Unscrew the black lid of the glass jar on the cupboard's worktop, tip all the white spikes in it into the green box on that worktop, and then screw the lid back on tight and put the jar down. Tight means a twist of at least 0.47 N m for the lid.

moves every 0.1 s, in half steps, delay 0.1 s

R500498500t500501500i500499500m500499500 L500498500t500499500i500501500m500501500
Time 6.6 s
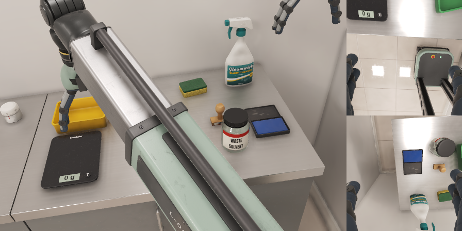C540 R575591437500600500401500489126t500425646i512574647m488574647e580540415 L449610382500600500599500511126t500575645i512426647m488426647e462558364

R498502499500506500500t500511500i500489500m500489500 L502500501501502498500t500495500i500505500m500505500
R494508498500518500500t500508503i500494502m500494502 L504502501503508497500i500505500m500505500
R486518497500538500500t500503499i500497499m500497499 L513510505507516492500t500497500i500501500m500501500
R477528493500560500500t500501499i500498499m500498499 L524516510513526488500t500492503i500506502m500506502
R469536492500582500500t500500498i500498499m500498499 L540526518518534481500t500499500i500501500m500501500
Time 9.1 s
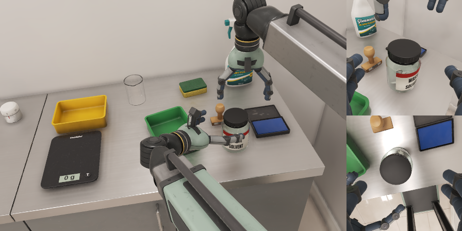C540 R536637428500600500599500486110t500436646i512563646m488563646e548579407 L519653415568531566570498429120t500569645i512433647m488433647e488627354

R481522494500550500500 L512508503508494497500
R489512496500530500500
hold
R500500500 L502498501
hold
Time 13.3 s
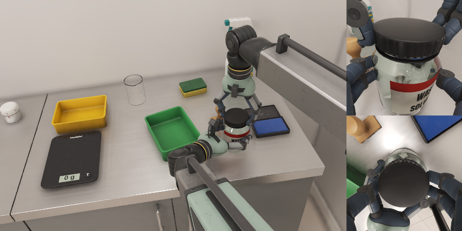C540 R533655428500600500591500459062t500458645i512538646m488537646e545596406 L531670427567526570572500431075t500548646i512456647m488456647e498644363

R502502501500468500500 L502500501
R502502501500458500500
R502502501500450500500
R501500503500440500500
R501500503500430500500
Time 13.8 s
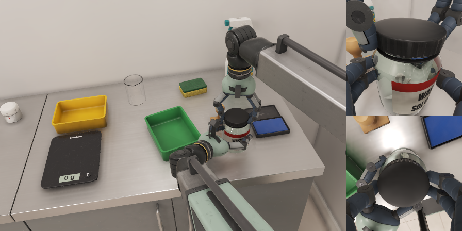C540 R533655428500600500599500487062t500458645i512538646m488537646e545596406 L531670427565526572574500433074t500548646i512457647m488456646e499644362

R501498503500422500500
R499498502499418502500 L500498500
R499496502499422502500
R499496502499434502500
R500496500502458501500 L503496499
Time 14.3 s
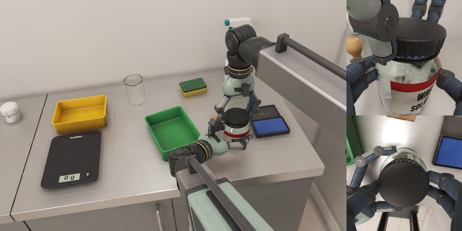C540 R533655428500600500591500541062t500459645i512538646m488537646e545595406 L531670427566526570573500432074t500548646i512457647m488456647e498644363

R500496500502478501500
hold
L503498499502500501500
hold
hold
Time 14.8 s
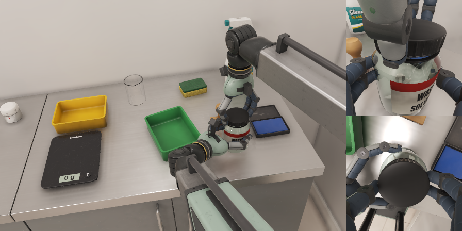C540 R533655428500600500587500550062t500459645i512538647m488537646e545595406 L531670427566526570573500432074t500548646i512457647m488456647e498644363

R500498500500482500500
R499498502500460500500
R499498502500428500500
R499498502500404500500
R499496502500384500500
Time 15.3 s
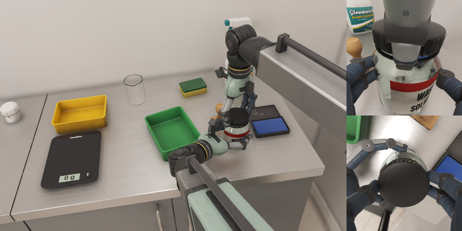C540 R533655428500600500570500572062t500458645i512538647m488537646e545595406 L531670427566526571573500432074t500548646i512456647m488456647e498644362

R499496502500374500500
R499496502500368500500
R499496502500366500500
R500496500498364499500
R500496500498364499500
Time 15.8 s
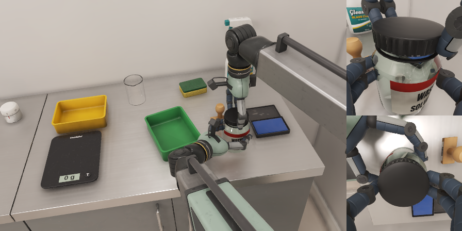C540 R533655428500600500483500599062t500458645i512538647m488537646e545595406 L531670427566526571573500432074t500548646i512456647m488456647e498644362

R500496500500364500500
R498496499500364500500
R498496499500364500500
R498496499498364499500
R500496500498366499500
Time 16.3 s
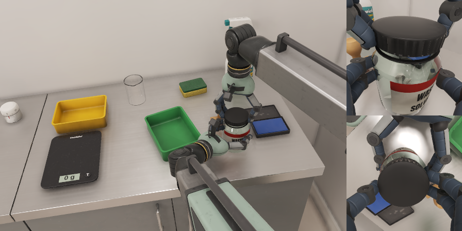C540 R533655428500600500407500537062t500458645i512538647m488537646e545595406 L532670427566526570573500432074t500548646i512456647m488456647e498644362

R500496500500366500500
R500496500500366500500
R500496500500364500500
R500496500501364498500
R500496500501364498500
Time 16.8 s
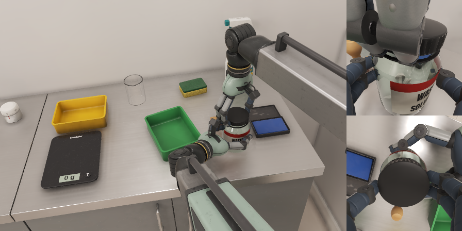C540 R532654428500600500419500442062t500458645i512538647m488537646e545595406 L532670427566526571573500432074t500548646i512456647m488456647e498644362

R501494498502366501500
R501492498500368500500
R500490500502386501500
R500488500500410500500
R500486500500446500500
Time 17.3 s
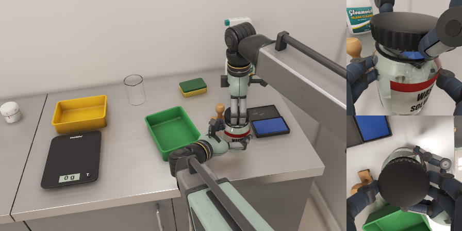C540 R532653428500600500500500400062t500459645i512538647m488537646e544594406 L532670427566526570573500432074t500548646i512456647m488456647e498644362

R500482500500474500500
R501482498
R503486499
R503490499
hold
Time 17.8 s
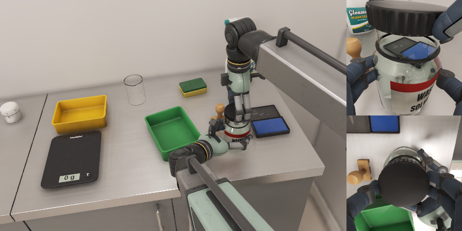C540 R532650428500600500517500401062t500458645i512538647m488537646e544592406 L532670427566526570573500431074t500548646i512457647m488456647e498644362

hold
hold
R500478500 L500496500
R500458500 L500492500
R500434500 L500484500
R501424498 L498474499
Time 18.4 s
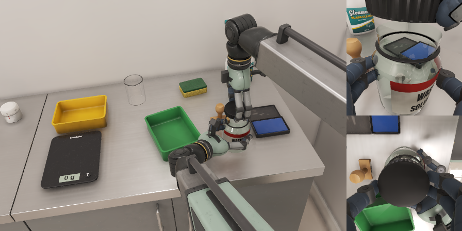C540 R532647428500600500517500401062t500458645i512538647m488537646e545589406 L532669427566526570573500432074t500548646i512457647m488456647e498644362

R501416498 L489464500499500497500
R501414498 L478456502499498493500
R500418500 L457450506489494478500
R501428498 L438448510479490461500
R500446500 L418448512465486443500
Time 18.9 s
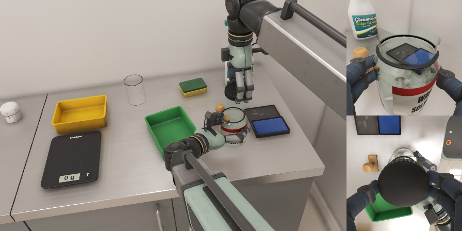C540 R532629428500600500517500401062t500458645i512538647m488537646e544571406 L527661428566524571574492433074t500548646i512456647m488456647e493637363

R500464500 L406452514453484429500
L402462514444482419500
R503492499 L401470516440482413500
L408480515441486416500
L418490512445488422500
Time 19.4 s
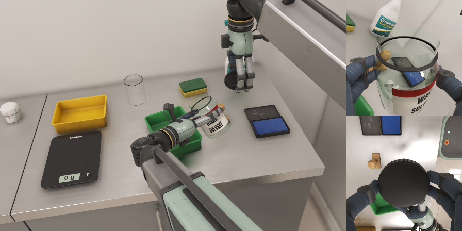C540 R532623428500600500517500401062t500458645i512538647m488537646e544568407 L509653431568514572563438453074t500548646i512456647m488456647e478636366

L438496510456492437500
L457498506468494455500
L477498504482498475500
hold
hold
